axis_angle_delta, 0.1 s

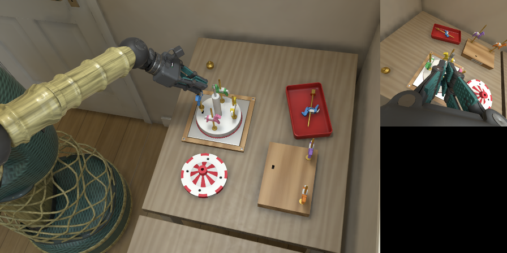R 777 -65 197, 69 -12 -71, -17 -99 0, 5. Camera 817 -785 1177, -7 51 -86, 98 -11 -15

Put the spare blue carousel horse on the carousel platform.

position: 0.0 0.0 -0.7; gripper: 0.0
